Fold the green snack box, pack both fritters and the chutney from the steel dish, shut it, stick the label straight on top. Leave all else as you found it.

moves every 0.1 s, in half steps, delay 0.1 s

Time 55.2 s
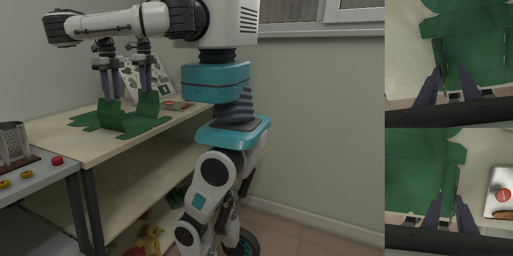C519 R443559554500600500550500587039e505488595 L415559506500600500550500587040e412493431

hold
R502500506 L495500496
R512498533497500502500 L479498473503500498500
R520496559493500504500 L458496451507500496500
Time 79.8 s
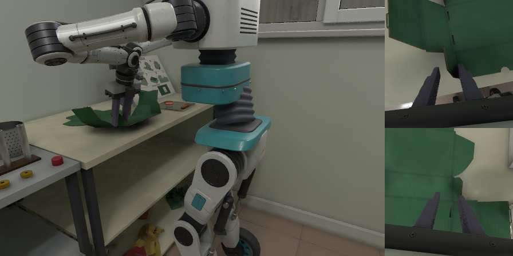C519 R415576556473594519558499582040e492492584 L426578485475595518557500582040e416502404

hold
hold
hold
R500488500498500501524 L504500509500494500508
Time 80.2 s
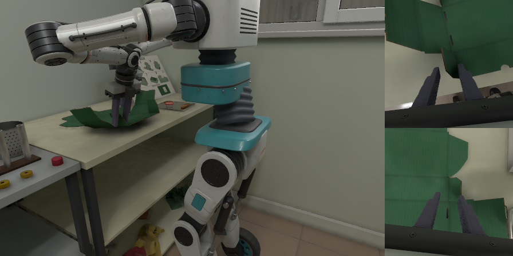C519 R413576557472594520557500582040e492493584 L426578485475595518557500582040e416502404

R498476501497498499500 L509500520500488500500
R495476511499492498500 L512500525500488500500e492504546
R491486518498488497500 L513500523500488500500
R485500517497488495500 L506500513
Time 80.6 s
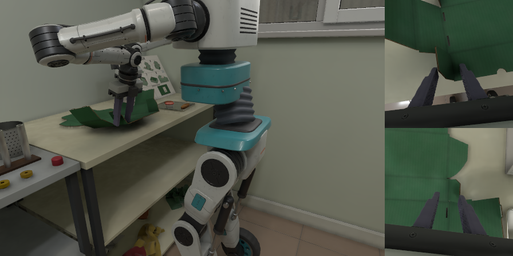C519 R413572558472594519555500583053e493491585 L428578488474595516551500586048e415503410

R483514514498488497500 L503502505500498500500
R483524504 L500500500
R484526498
R492518498
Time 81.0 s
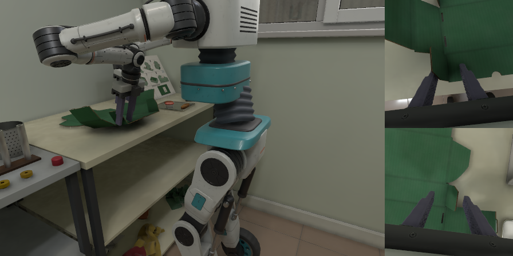C519 R409575561473595515548500588064e493492584 L429578490473595515548500588048e414504413

hold
hold
hold
R495504503495500489500 L492482503492500488510
